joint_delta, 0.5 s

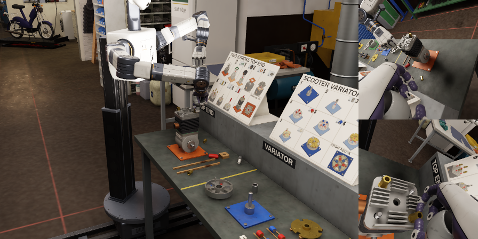R joints 91 50 -99 75 130 -83 -94, 542 -265 214, 0 0 -100, -42 91 0, 0, tips 15 36 105, 21 60 108, 6 43 65, -10 40 58, -21 40 52. L joints 123 54 -114 129 114 -44 -11, 390 93 322, 0 0 -100, -21 98 0, 15, tips 17 -26 106, 17 -68 107, 7 -43 74, -10 -40 66, -22 -40 59. Torso joints 803. Base. Camera 1137 -1716 787, -40 84 -36, 91 43 -1

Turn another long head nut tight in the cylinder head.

R506592493623462689751500t506515491i500484490m500501499r499502498l500502498 L500500498503495503503499t500500500i500500500m500500500r500500500l500500500 T502 B500500500
